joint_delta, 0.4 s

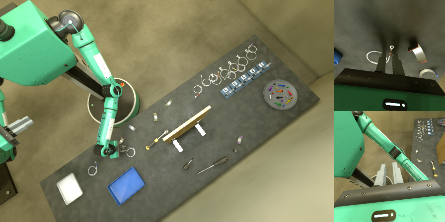R joints 53 35 -16 120 -58 94 -25, 420 -136 550, -27 84 -48, 95 31 1, 16. L joints 43 -7 -52 54 9 -94 107, 659 -2 24, 17 31 -93, -88 47 0, 16. Torso joints 789. Base. Camera 881 322 1183, -22 7 -97, 58 81 -8

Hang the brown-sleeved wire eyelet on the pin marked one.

L499497500488498511500500
